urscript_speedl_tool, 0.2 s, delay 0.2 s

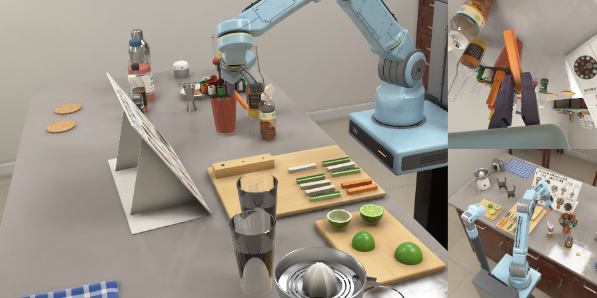R -18 516 1451, -9 88 47, -65 31 -70, 11. Base. Camera 714, -3 43 90, 100 8 0

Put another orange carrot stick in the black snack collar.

speedl(in_tool([-0.225, -0.028, 0.022, 0.18, -0.59, 0.83]), a=5)
rq_move(230)
set_base([0.000, 0.000, 0.00])
